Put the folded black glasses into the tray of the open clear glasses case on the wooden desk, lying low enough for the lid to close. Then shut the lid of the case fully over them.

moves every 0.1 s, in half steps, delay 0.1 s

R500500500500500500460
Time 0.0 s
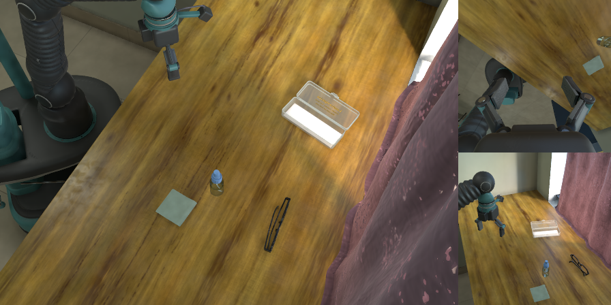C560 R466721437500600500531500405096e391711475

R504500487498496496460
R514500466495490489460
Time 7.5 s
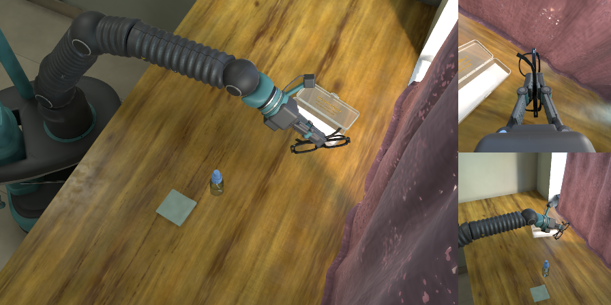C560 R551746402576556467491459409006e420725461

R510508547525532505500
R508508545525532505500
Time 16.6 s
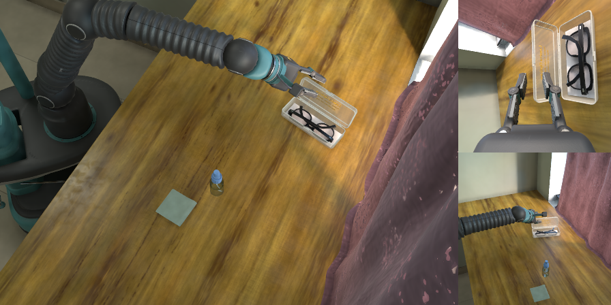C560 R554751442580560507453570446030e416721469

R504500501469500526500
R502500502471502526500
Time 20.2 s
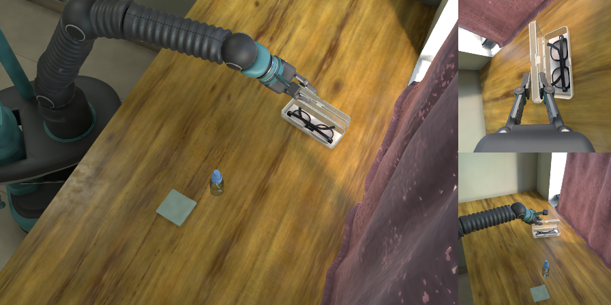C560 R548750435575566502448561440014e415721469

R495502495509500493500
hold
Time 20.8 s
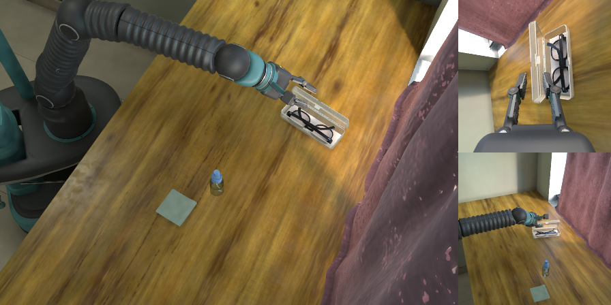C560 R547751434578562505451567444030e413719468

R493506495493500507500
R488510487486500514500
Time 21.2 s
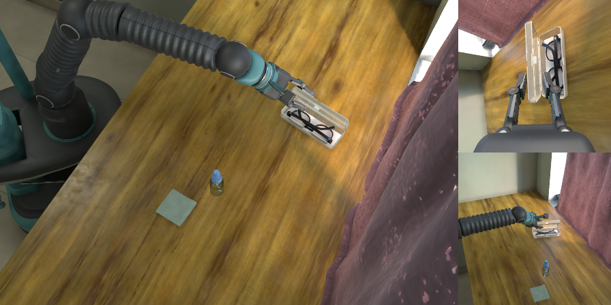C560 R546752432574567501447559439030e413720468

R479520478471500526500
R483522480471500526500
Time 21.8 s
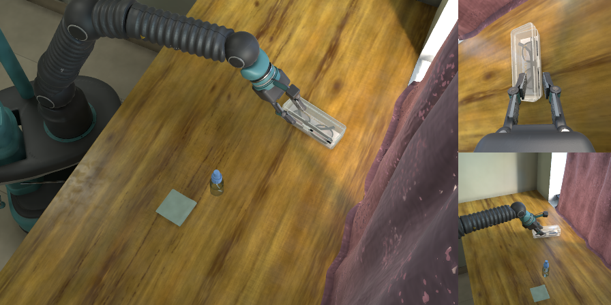C560 R541759426558580481437528427030e416721469

R498514496495500505500
hold
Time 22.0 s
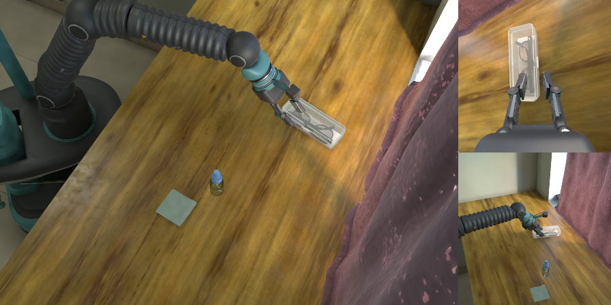C560 R540760426556580479437525427031e417721469

hold
R496488501
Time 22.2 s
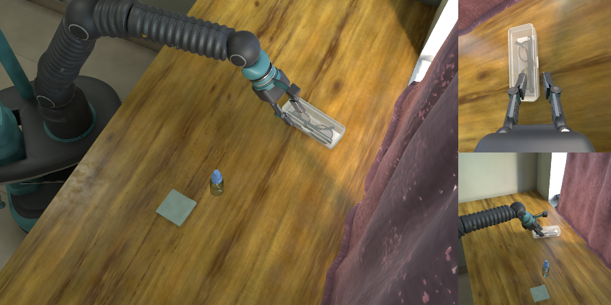C560 R540760426556580479437525426031e417721469

R492466503500502502540
R481440506500500500540
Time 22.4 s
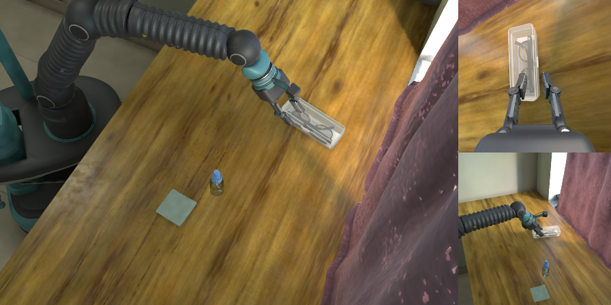C560 R540758426555581479437524427030e417721469

R469428510500500500540
R463424509500500500540
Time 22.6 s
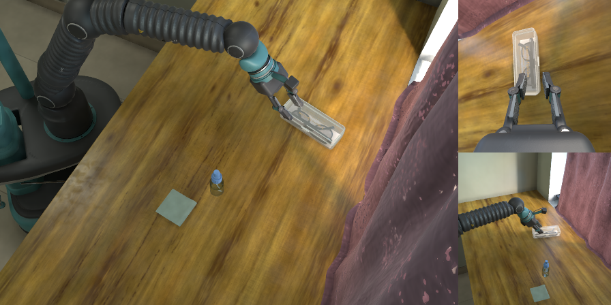C560 R537752427555581479437524427032e416721470

R463432511500500500540
R469448508500500500540
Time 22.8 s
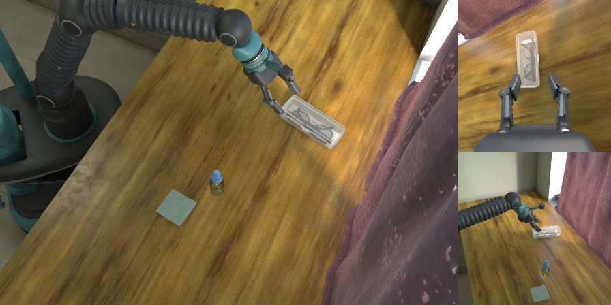C560 R534744428555581479436524427062e413719471

R477464507500500500526
R490482503
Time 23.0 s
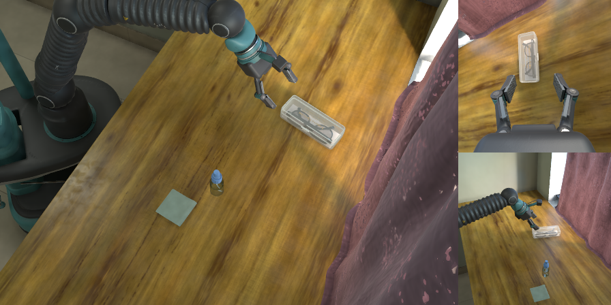C560 R531739429556580479437524427070e411718471

hold
R500500500
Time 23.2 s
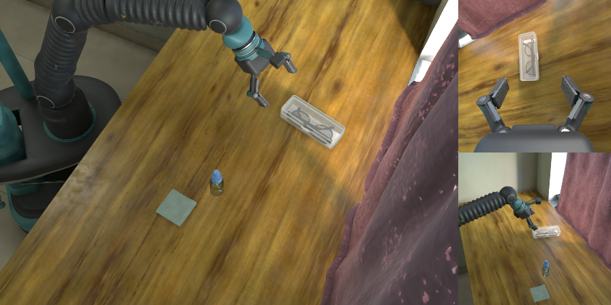C560 R530737429556580479437524427096e410717472

hold
hold
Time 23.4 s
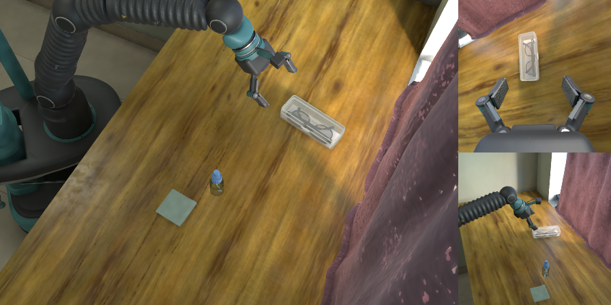C560 R530737429555580479436524427096e410717472

hold
hold
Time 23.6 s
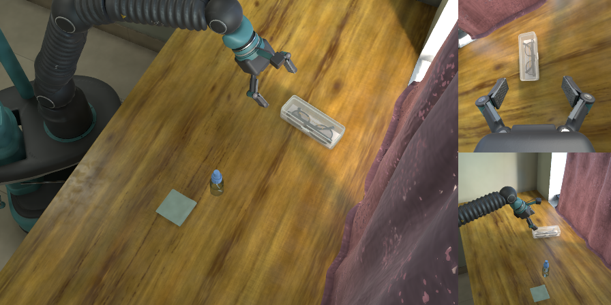C560 R529737429555580479436524427096e410717472

hold
hold
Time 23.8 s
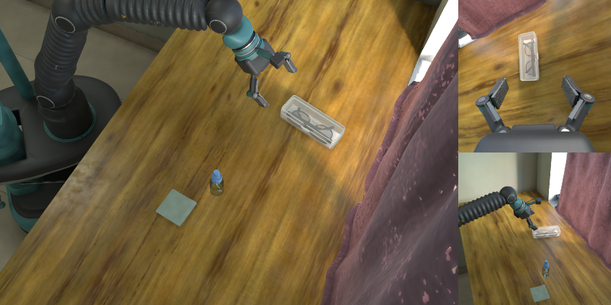C560 R530737429555580479436524427096e410717472

hold
hold
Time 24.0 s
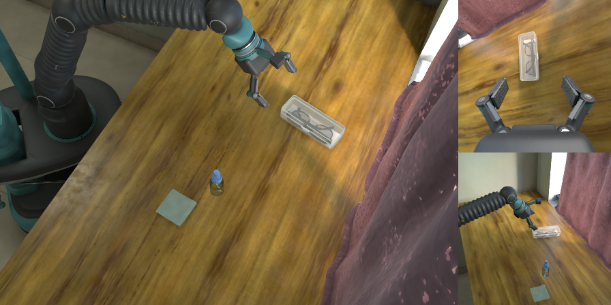C560 R530737429555580479436524427096e410717472

done
